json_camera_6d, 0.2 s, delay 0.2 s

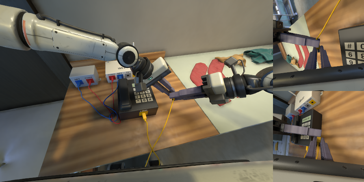R 161 24 405, -70 20 69, 69 42 58, 14. L 152 2 422, 71 42 57, -71 49 51, 12. Base. Head -4 50. Camera 424, 0 -64 -77
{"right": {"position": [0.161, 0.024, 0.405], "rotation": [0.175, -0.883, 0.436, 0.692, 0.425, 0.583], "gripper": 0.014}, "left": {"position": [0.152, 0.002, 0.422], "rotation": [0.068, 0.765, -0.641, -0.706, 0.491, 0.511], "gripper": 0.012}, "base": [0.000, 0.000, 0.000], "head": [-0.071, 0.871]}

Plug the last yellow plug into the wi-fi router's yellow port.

{"right": {"position": [0.161, 0.024, 0.405], "rotation": [0.175, -0.883, 0.435, 0.693, 0.424, 0.583], "gripper": 0.000}, "left": {"position": [0.152, 0.002, 0.421], "rotation": [0.077, 0.764, -0.640, -0.705, 0.496, 0.507], "gripper": 0.029}, "base": [0.000, 0.000, 0.000], "head": [-0.071, 0.871]}
